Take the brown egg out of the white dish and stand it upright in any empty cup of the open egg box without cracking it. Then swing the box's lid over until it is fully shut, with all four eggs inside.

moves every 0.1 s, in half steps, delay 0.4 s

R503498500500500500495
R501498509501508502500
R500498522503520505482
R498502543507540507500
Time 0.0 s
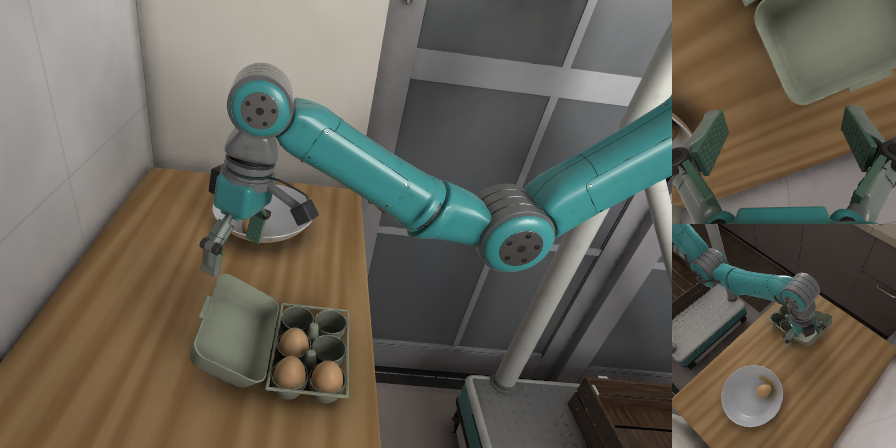C533 R480603380486599495459490409096

R496506564512562511480
R496508581514578512500
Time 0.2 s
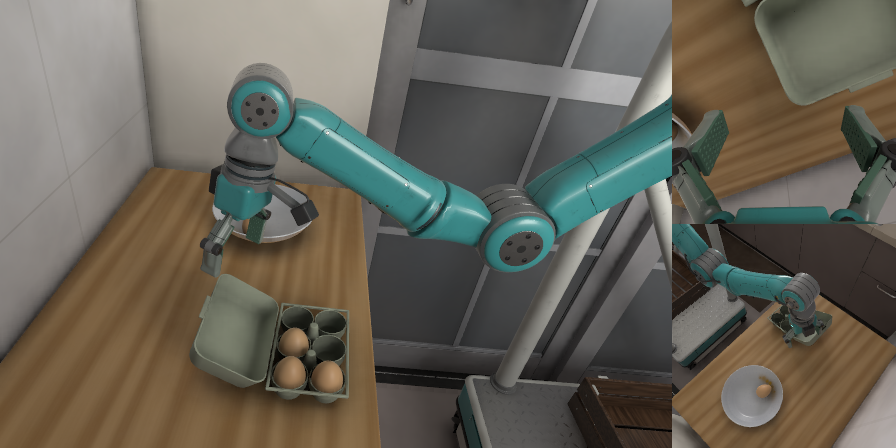C533 R480603381486599496457490410095

R496508588515586511482
R497506593517590510500
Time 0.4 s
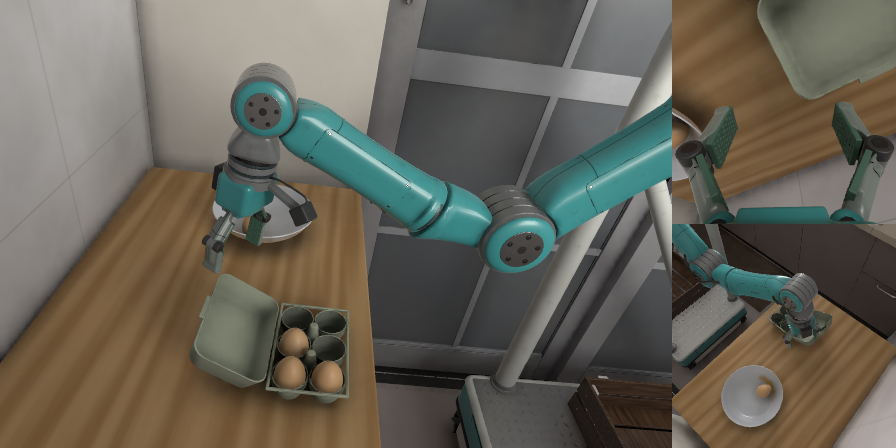C533 R479603387482598503440492420076

R498506592520590508495
R498506587522586504500
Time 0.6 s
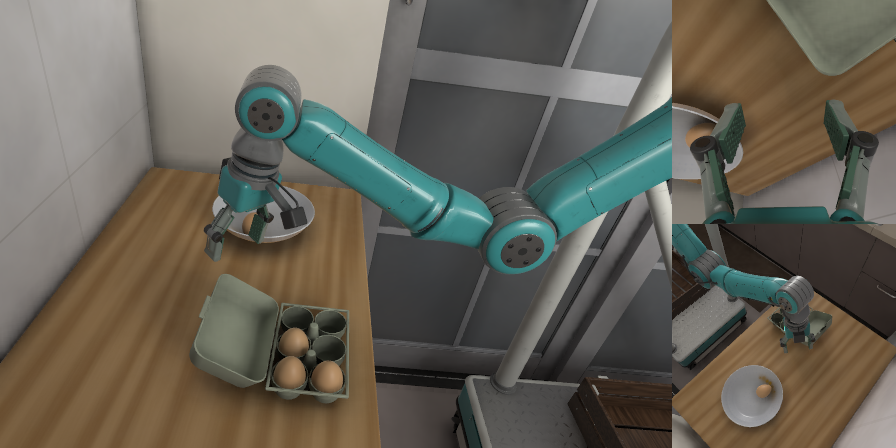C533 R479604393480597511424492436063

R500508580522578500500
R501504565519562499500
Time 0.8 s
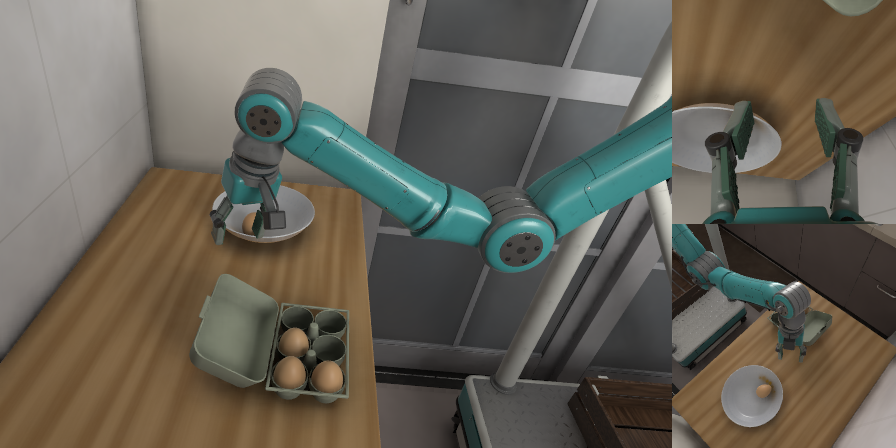C533 R478606406484595526404492472051

R501502543516544499500
R502498523510524500500
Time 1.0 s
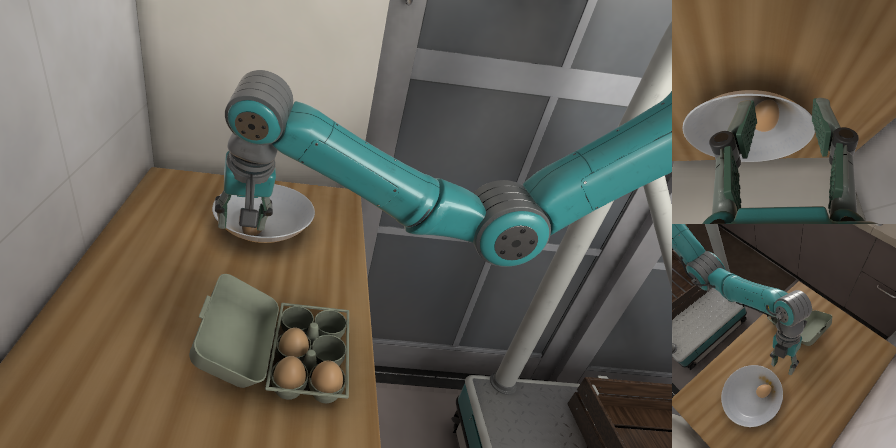C533 R478607413491593534400492495051

hold
hold
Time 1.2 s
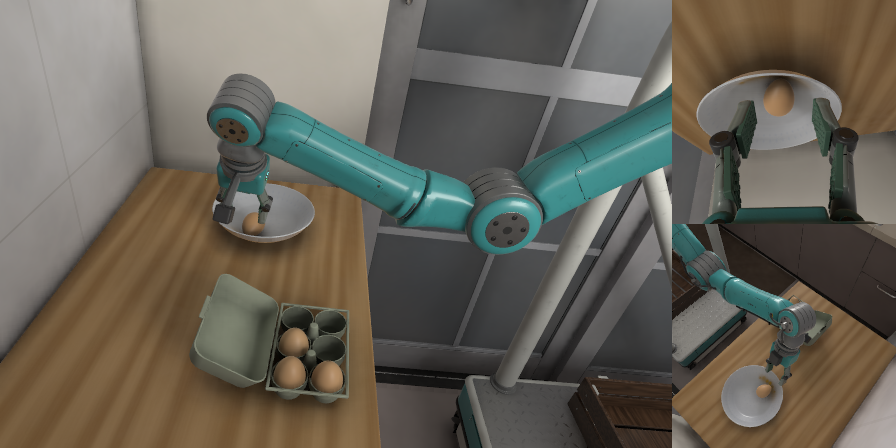C533 R478608421501591542402492519051

R500498500
hold
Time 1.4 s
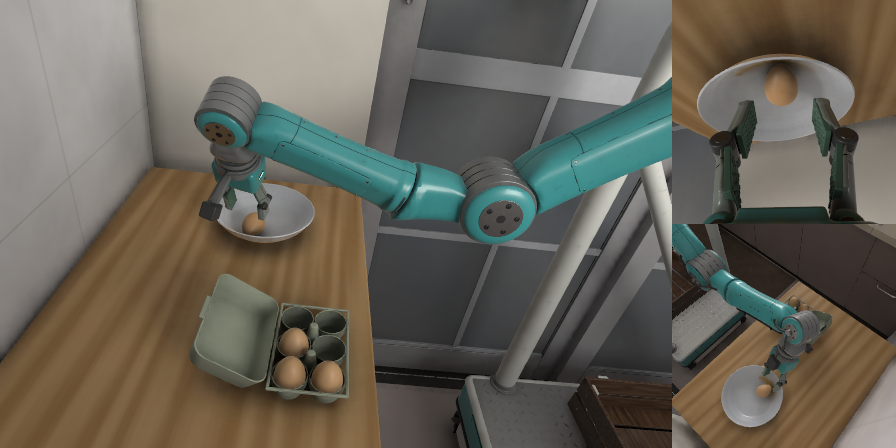C533 R478608423506589545405491529051

hold
hold
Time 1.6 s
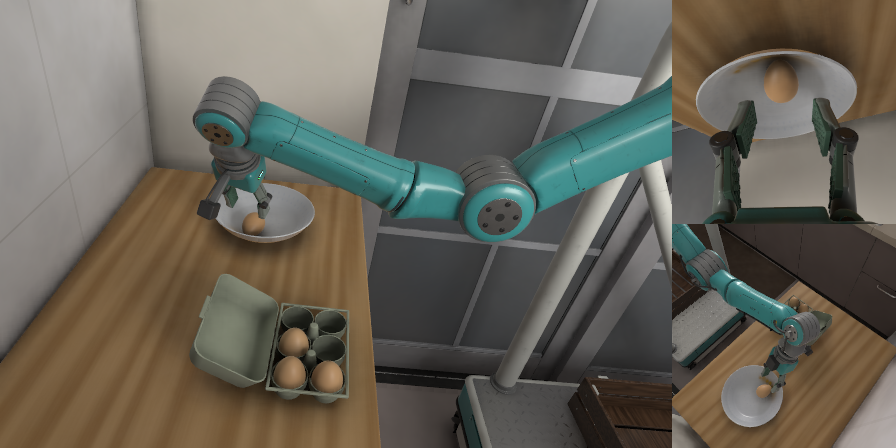C533 R478608424506589545405491529051

hold
R504494499
hold
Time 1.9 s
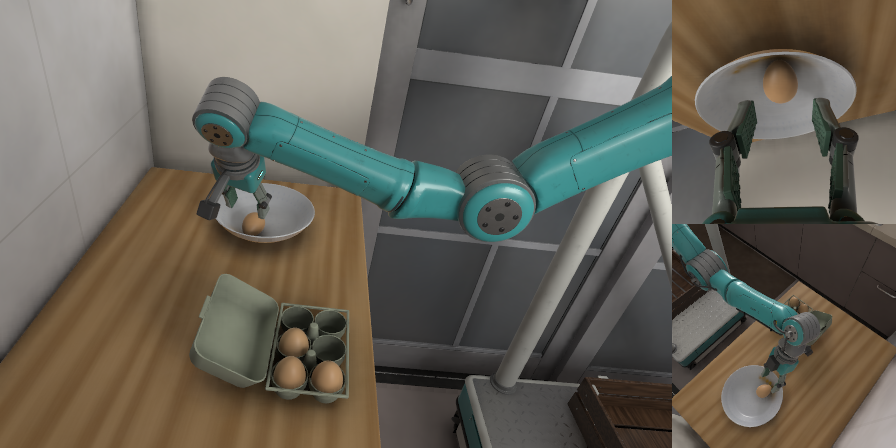C533 R478608424505589545405491529051

hold
R502500499
R501508502
R502516506
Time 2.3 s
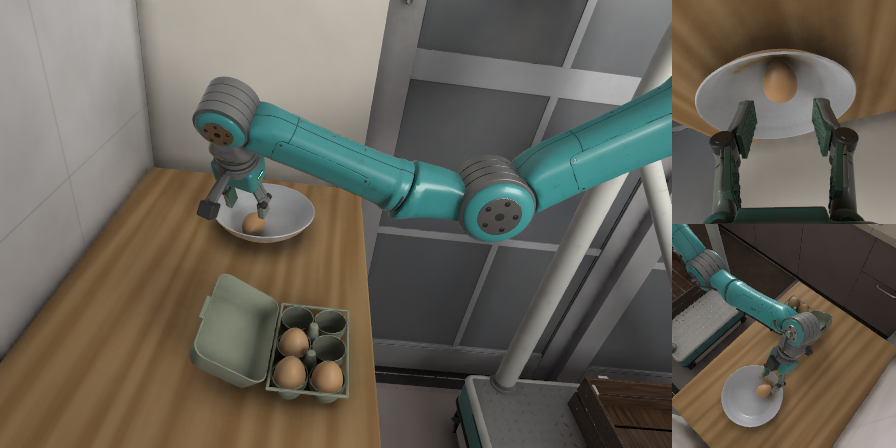C533 R478607424505589545405491529051

R504532512502502499500
R505542514
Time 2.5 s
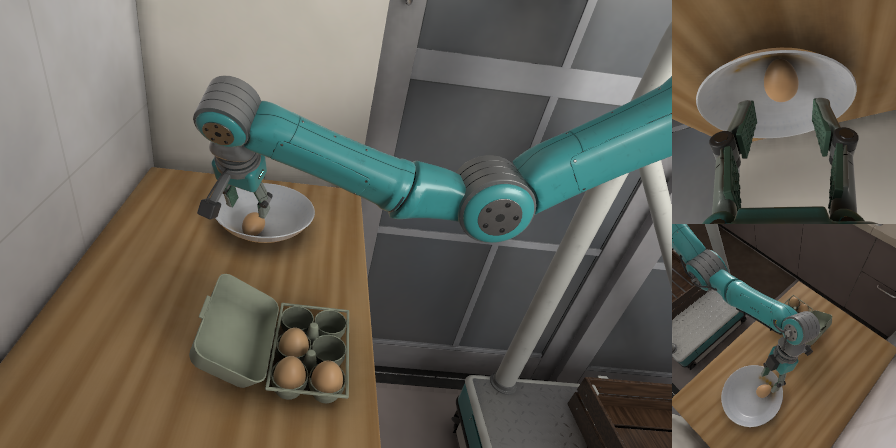C533 R478608424505589545405491529051

R505542514
R505532511
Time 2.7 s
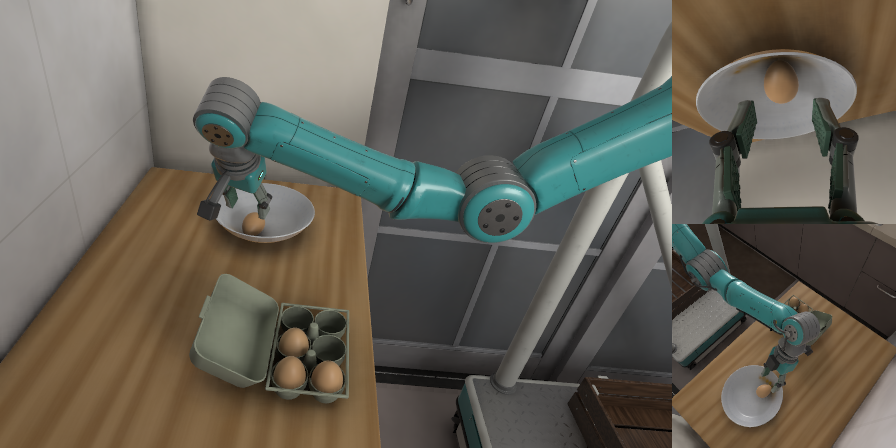C533 R478609424505589545405491529051

R503520508
R502510503
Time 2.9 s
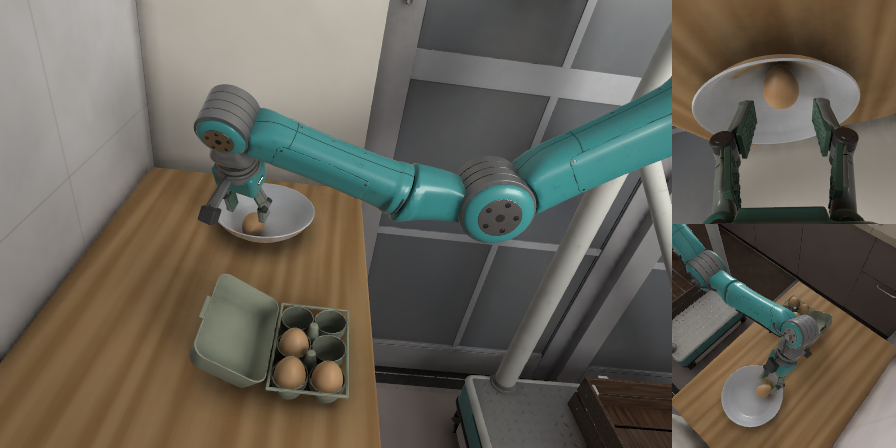C533 R478613425507589546405492529051

hold
hold
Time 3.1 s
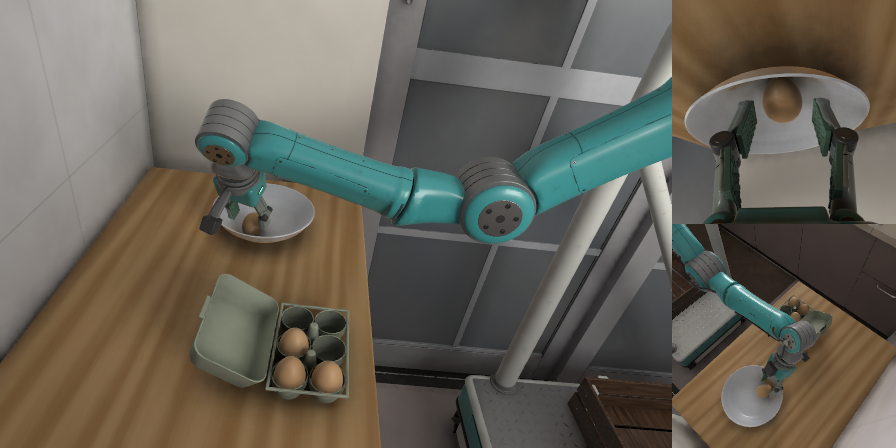C533 R478619427507589546405492530051

R500496500500500500481
hold
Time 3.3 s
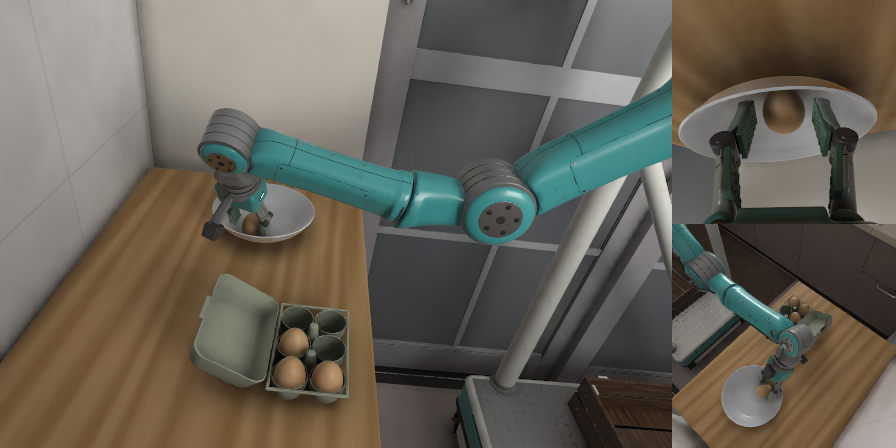C533 R478620427507589546405492530051

hold
hold
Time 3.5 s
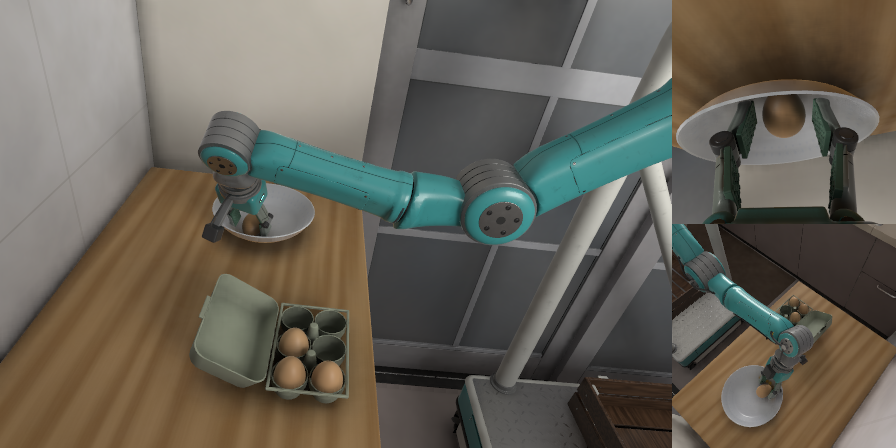C533 R479620427506589546405492529051

hold
hold
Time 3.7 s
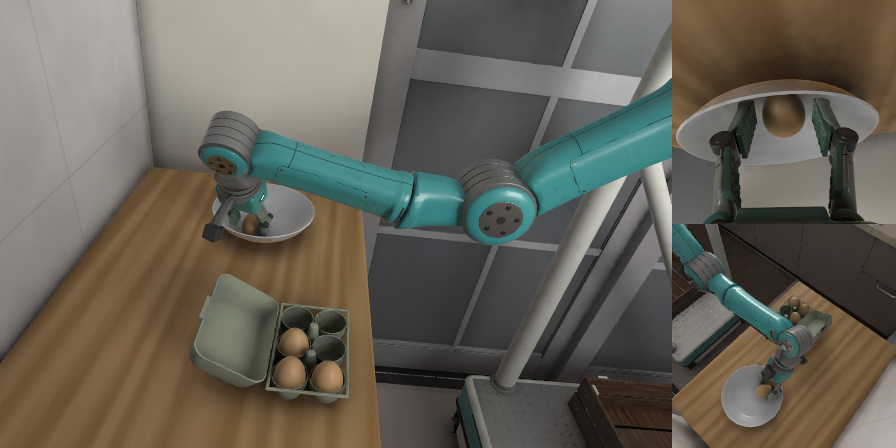C533 R478620427507589546405492530051

hold
hold
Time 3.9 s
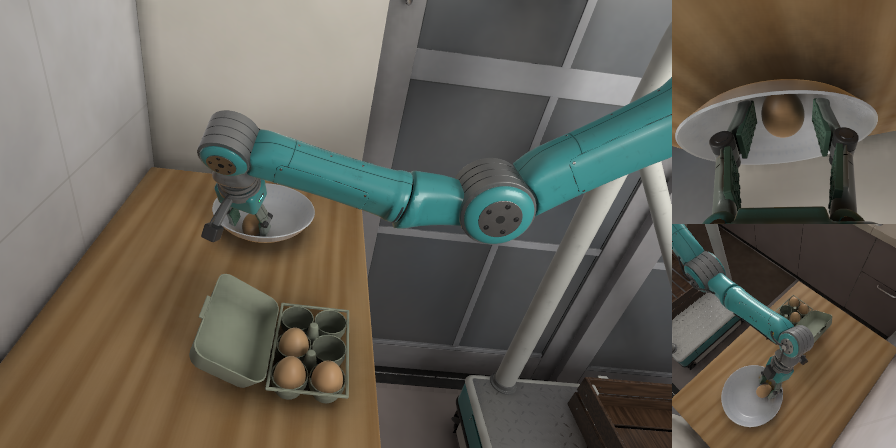C533 R478620427507589546405492530046

R503490500
R503478498500500503500
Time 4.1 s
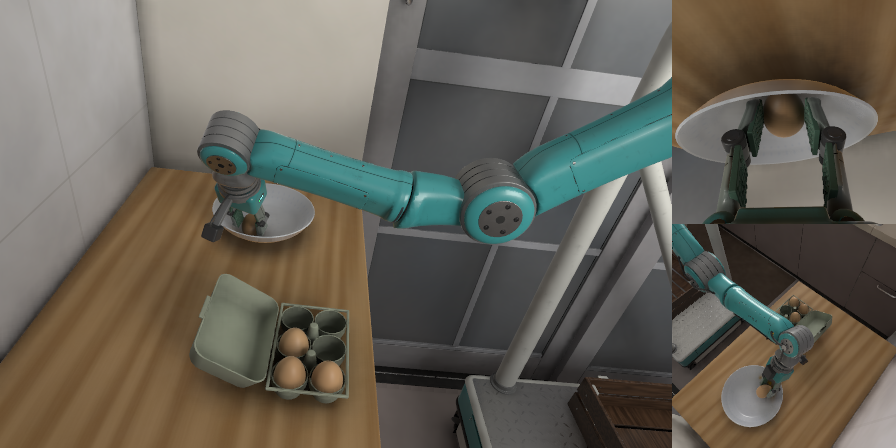C533 R478620427507589546405492530037

R509458489497502510500
R517444476491506519500
R529440455482512534500
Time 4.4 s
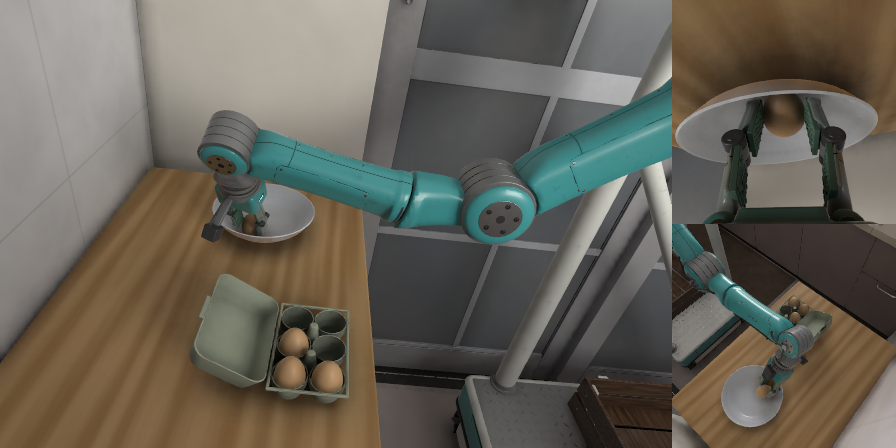C533 R478620427507589546405492530035

R543442436474518547500
R553446422467522555500
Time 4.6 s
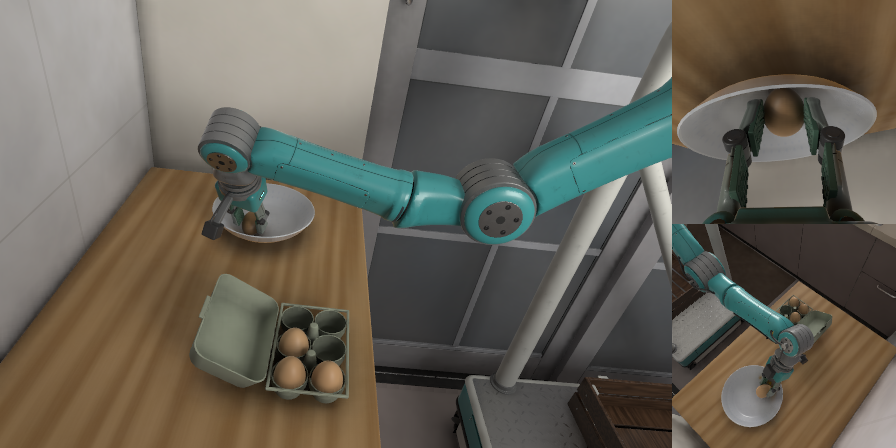C533 R479617427505589546405490530035

R557452414461524559500
R561464409455524561500
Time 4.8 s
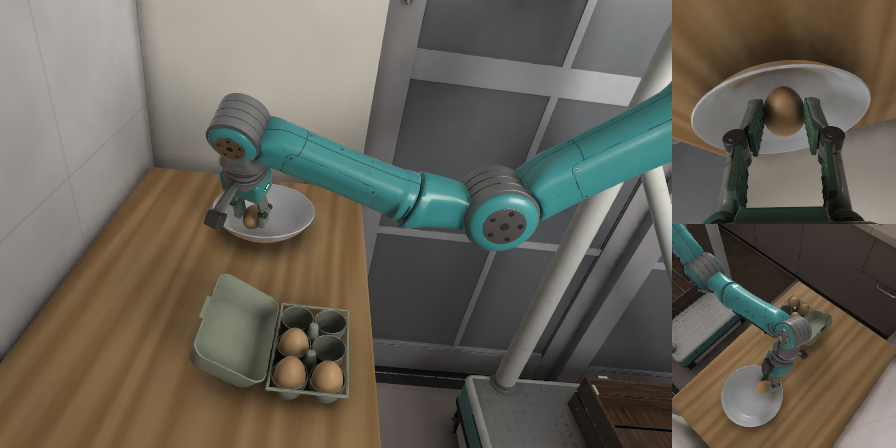C533 R481611423498591541407483533035

R559474407452524560500
R559482407448522558500
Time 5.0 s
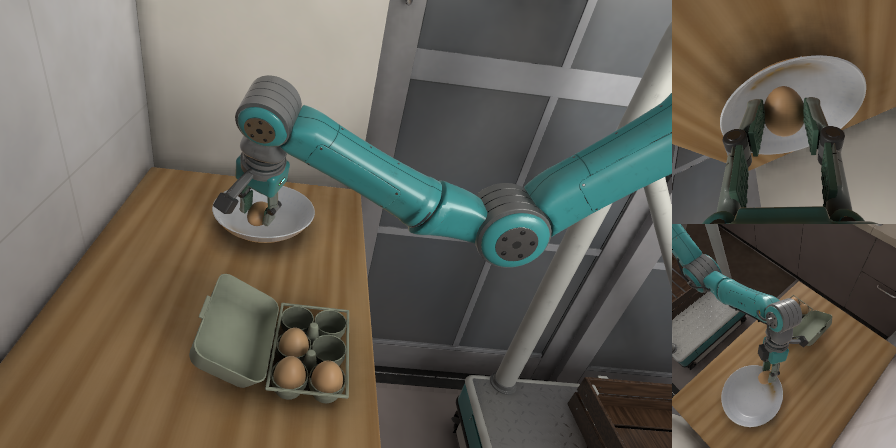C533 R486605416482593533415469542035

R559486407444518556500
R559494407441516556500
